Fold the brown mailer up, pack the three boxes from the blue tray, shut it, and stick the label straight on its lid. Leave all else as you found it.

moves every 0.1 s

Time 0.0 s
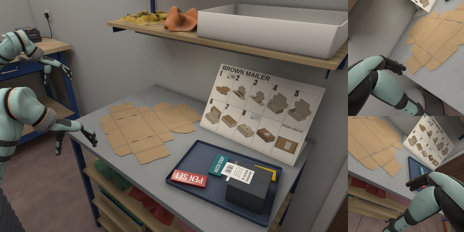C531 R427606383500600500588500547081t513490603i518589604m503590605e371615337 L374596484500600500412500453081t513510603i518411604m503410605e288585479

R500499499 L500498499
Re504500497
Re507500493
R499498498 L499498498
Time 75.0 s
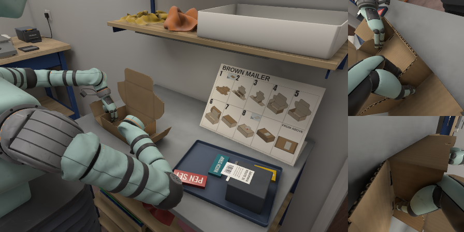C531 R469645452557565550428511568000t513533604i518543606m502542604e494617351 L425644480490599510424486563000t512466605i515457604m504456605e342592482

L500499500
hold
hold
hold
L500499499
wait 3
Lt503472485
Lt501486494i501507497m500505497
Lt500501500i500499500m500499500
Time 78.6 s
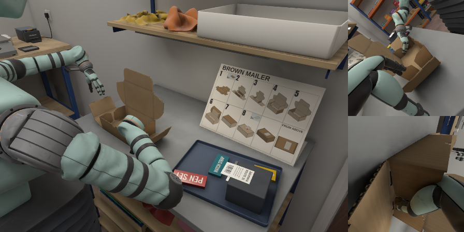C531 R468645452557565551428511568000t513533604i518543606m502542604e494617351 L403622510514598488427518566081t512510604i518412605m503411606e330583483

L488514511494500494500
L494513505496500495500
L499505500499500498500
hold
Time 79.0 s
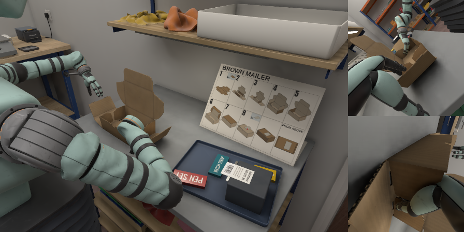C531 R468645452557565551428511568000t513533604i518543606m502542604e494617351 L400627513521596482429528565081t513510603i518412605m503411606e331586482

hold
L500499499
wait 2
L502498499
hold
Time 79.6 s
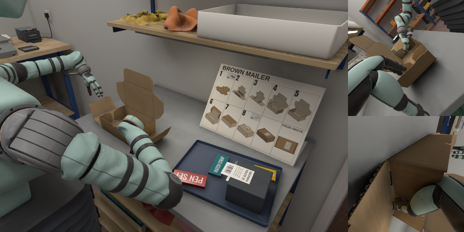C531 R468645452557565551428511568000t513533604i518543606m502542604e494617351 L400627513520596482429527565081t513510603i518412605m503411606e331586482

hold
hold
hold
hold
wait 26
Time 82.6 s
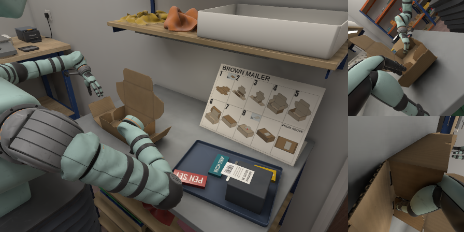C531 R468645452557565551428511568000t513533604i518543606m502542604e494617351 L400627513520596482429527565081t513510603i518412605m503411606e331586482

L497507498497499497500e502513496
L495517498494499494500e505524493
L501526495493499492500e513530491
L510530490492500492500e519532489
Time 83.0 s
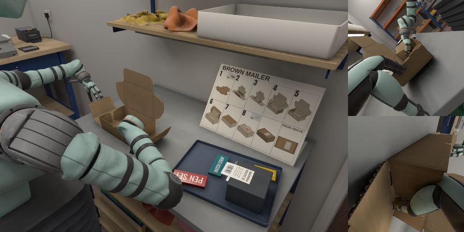C531 R468645452557565551428511568000t513533604i518543606m502542604e494617351 L400636511530592474432540561081t513510603i518412605m503411606e334595480

L515523485495500495500e516526490
L518512483e507518492
L517498484
L514489486t500499500i501500500m501501499
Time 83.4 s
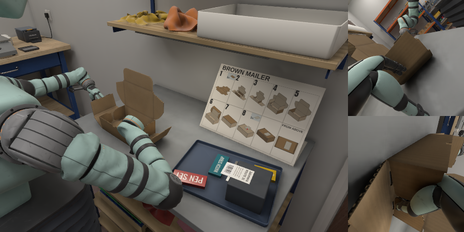C531 R468645452557565551428511568000t513533604i518543606m502542604e494617351 L407639505532590471433543560081t513510603i518412605m503411606e337603476

L514486487i501500500
L516487485500500499500t500493501i500503500m500502499
R502506498 L518487483502499498500i499504500m500505500
L519487481503497496500t500492501i499505500m500508500
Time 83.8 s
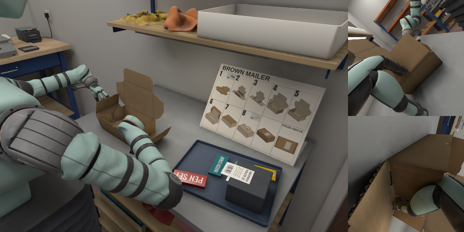C531 R468645452557564551428511568000t513533604i518543606m502542604e494617351 L414634499535590474433543560074t513504604i518419607m503416605e335604475

L520488480504497494500t500493500i500507499
L521491479504496493500t500492500m500507500
L521493479504496493500t500493500m500510500
L520493480504496492500t500494500i500505498m500507500
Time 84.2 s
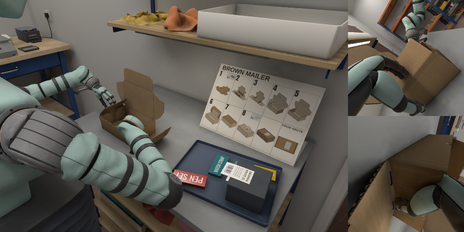C531 R468645452557564551428511568000t513533604i518543606m502542604e494617351 L422630491544588481434546559059t513497604i518426606m504424605e333609471

L518495482504496492500t500494500i500503499m500505500
L516497484504496493500t500495500i500505500m500505500
L513501487506496496500t500495500i500504500m500505500
L509504490508497499500t500499500i500501500m500502500
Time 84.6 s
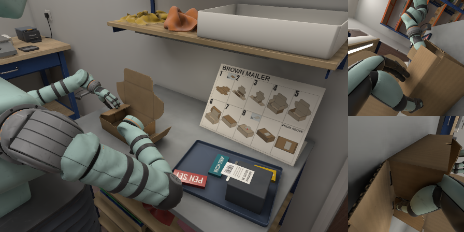C531 R468645452557564551428511568000t513533604i518543606m502542604e494617351 L430630484553584492434547559045t513490604i517433605m504432605e333615467

L506506493511497503500t500492500i500505500m500502500
L504509494513497505500t501483498i500510499m500504499
L503510495514497506500t502476496i500516498m500507499
L502511497513498506500t501483496i500513498m500507499
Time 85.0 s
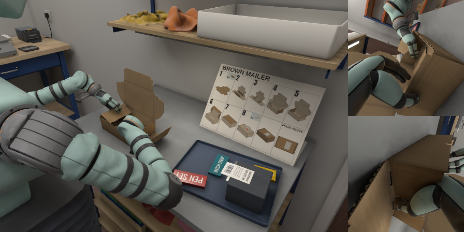C531 R468645452557564551428511568000t513533605i518543606m502542604e494617351 L431634483547588511428530563028t512479603i517441604m504437604e332616465

L501512498512499505500t501507501i501495501m500499501
L501513498510499504500t502506501i500496501m500500501
L499514500507499502500t502503501i500498501
L496514502505499500500t500493499i500507499m500502500
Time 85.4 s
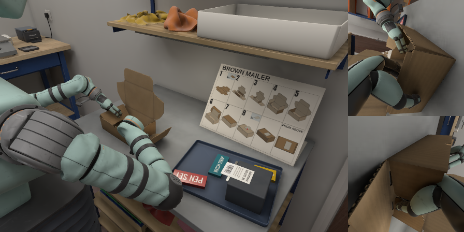C531 R468645452557564551428511568000t513533604i518543606m502542604e494617351 L430640483543587523427518565032t513482604i517438605m504437605e331617464

L496511503t500493499i500507499
L496508504500500499500t500494499i500506499m500502499
L496505503499500499500t501495499i500507499
L497502502499500499500t501496499m500502499
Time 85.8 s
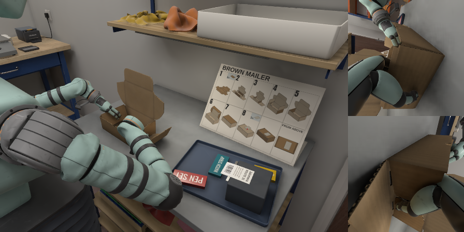C531 R468645452557564551428511568000t513533604i518543606m502542604e494617351 L429642484544586524427520565024t513475603i517438605m504438605e329619462

L498501502499500499500t500496499i500509499
L499500501t500496499m500503499
Lt500496499i500510498
Lt500495499i500512498m500505500
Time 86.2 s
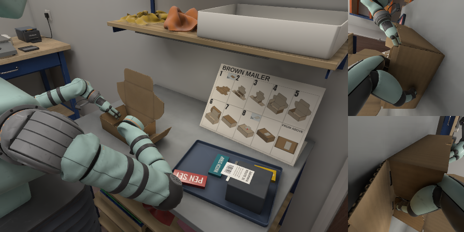C531 R468645452557564551428511568000t513533604i518543606m502542604e494617351 L429642484545586523427521565019t513471602i517439605m504439604e329619462

Lt500495499i500512498m500505500
Lt501494498i500513497m500505499
Lt501494498i500513497m500505499
Lt501493498
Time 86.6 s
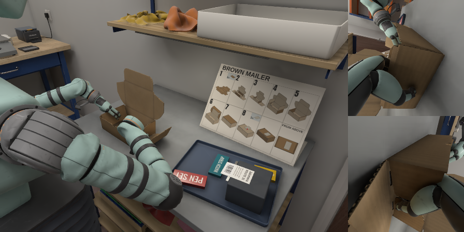C531 R468645452557564551428511568000t513533604i518543606m502542604e494617351 L429642484545586523427521565015t513469602i517441605m504441605e329619461

Lt501492498i500513497
Lt501490497i500515496m500507498
Lt501489496i499516496
Lt501488495i499517495m500508498
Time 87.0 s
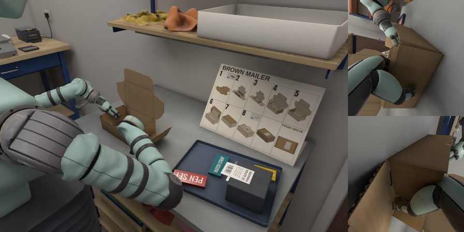C531 R468645452557564551428511568000t513533604i518543606m502542604e494617351 L429643485545586523427521565013t513468602i518443605m504442605e329619462

Lt502487495i499517495
Lt502486494
Lt502485494i500517494m500508497
Lt502484493i500518494
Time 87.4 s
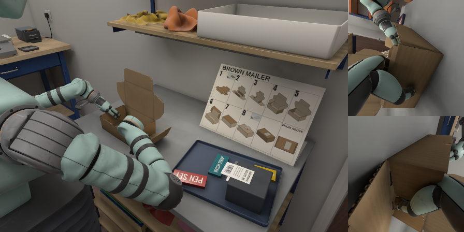C531 R468645452557564551428511568000t513533605i518543606m502542604e494617351 L429643485545586523427521565010t513467602i518444605m503443605e329619462

L500499501t503483493m500509497
hold
hold
L500506500
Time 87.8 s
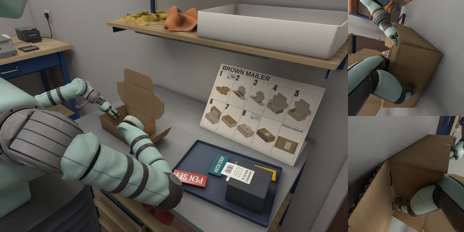C531 R468645452557564551428511568000t513533604i518543606m502542604e494617351 L429643485545586523427521565009t514466602i519446605m503444605e329619462

L500512500t502486494i498516494m500507497
L501514499t502489495i498513495
L502513499t504492497i498509497m501504499
L502513499t503493497i499509497m501502499
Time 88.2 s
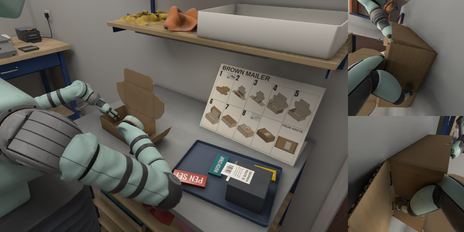C531 R468645452558564551428511568000t513533605i518543606m502542604e494617351 L428645485546586523427521565004t511465601i517450604m504447604e329620460

L502515500
Lt504493498i500508498
Li500507498m500501500
hold
hold
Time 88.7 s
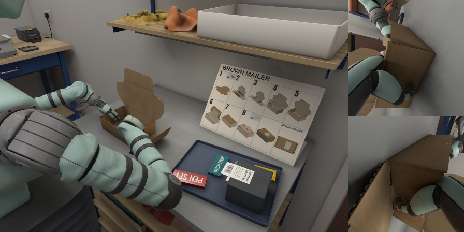C531 R468645452558564551428511569000t513533605i518543606m502542604e494617351 L429646485545587522426521564005t510467602i517450604m504447603e330620461

R501503499500500500500 Lt504490497i500509497m500503500
R500500499497501503500t502522490i498485493m501495497
R500499500498501502500t501508497i499495498m501498499
Rt500499500i500501500m500501500
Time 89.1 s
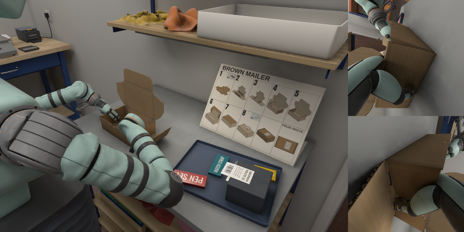C531 R468645452556568547428511569000t513533605i518543606m502543604e495616352 L429646484545587522427521564005t510467602i518451604m504448604e329620461

Rt500499500m500501500
Rt500499500i500502500m499502500
Rt501499500i500502500m500502500
Rt501495500i500507500m500506500
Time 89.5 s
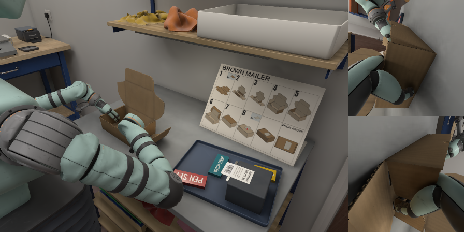C531 R468645451556568547428511569003t512530605i518546606m502545604e494616352 L429646484545587522427521564005t510467602i518451604m504448604e329620461

Rt501489499i500512499m500511500
Rt500488499i500511500m501511501
Rt500489499i500507500
Rt500495500
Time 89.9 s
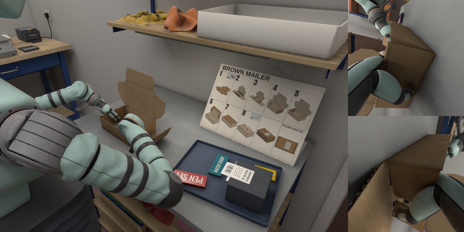C531 R468645451556568547428511569022t513520604i518556606m502555605e494616352 L429646484545587522427521564005t510467602i518451604m504448604e329620461

Rt500501500
R500498500500500501500t500500501i500503499m500504500
R500488500496501505500
R499478500492501508500i500503500
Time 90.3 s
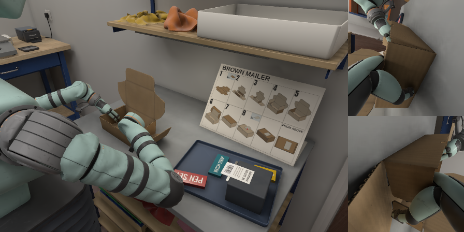C531 R468643451554571546429510569029t513518605i518559605m503559605e495615353 L429646484545587522426521564005t510467602i518451604m504448604e329620461

R498474499490501510500t500501500
R499472499489502511500
R500469500489502512500
R503469501490501514500t500498500i500502500m500502500
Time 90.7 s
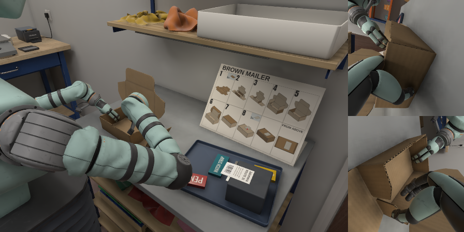C531 R467631450543584533429509569030t513518605i518560606m503560605e501605359 L429646484545587522427521564005t510467602i518451604m504448604e329620461

R509477497491500514500t500493500i500507500m500507500
R514485492491499514500t500498500i500502500m500502500
R517489489491499514500t500494500i500506500m500506500
R517489489491499514500t500499500i500501500m500501500
